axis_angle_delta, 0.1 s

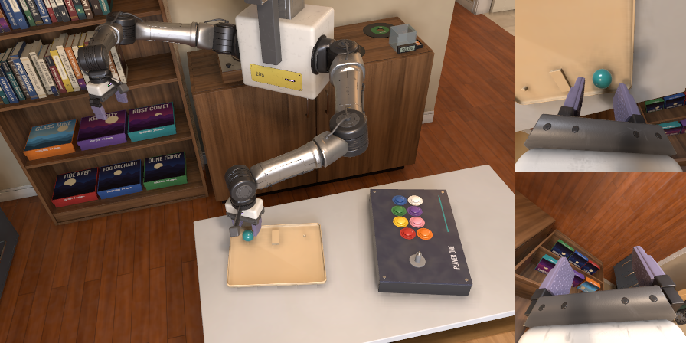R 534 -361 1090, 1 2 -100, 100 7 2, 94. L 637 188 879, 0 0 -100, 12 -99 0, 47. Base. Camera 1331 727 1860, -62 -43 -66, -50 86 -10

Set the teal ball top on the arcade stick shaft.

right position: 0.0 0.0 0.0
left position: 0.0 -0.2 -0.1; rotation: -0.29 -0.94 -0.19 0.1
base: 0.0 0.0 0.0
